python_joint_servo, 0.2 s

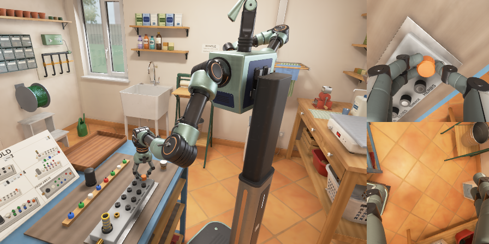R joints 1 119 137 -95 61 -59, 433 -369 444, 41 -15 -90, 32 -90 29, 126, tips 0 -75 146, 12 74 147, -12 74 147. L joints -25 43 112 39 -81 79, 305 395 68, 0 0 -100, -44 -90 0, 17, tips 0 17 145, 12 -15 146, -12 -19 146. Torso joints 907. Base. Camera -431 908 745, 62 -68 -39, -73 -69 3
right.servo_j([0.022, 2.075, 2.393, -1.656, 1.057, -1.021])
right.gripper.move(0.126)
right.move_thumb(0.000, -0.075, 0.146)
right.move_index(0.012, 0.074, 0.147)
right.move_middle(-0.012, 0.074, 0.147)
left.servo_j([-0.434, 0.754, 1.950, 0.680, -1.418, 1.377])
left.gripper.move(0.017)
left.move_thumb(0.000, 0.017, 0.145)
left.move_index(0.012, -0.015, 0.146)
left.move_middle(-0.012, -0.019, 0.146)
torso.move(0.907)
base.move(0.000, 0.000, 0.000)

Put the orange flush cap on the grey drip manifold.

right.servo_j([0.019, 2.084, 2.394, -1.654, 1.049, -1.018])
left.servo_j([-0.435, 0.764, 1.945, 0.691, -1.413, 0.871])
left.gripper.move(0.003)
left.move_thumb(0.000, -0.004, 0.134)
left.move_index(0.012, 0.000, 0.140)
left.move_middle(-0.012, -0.001, 0.139)
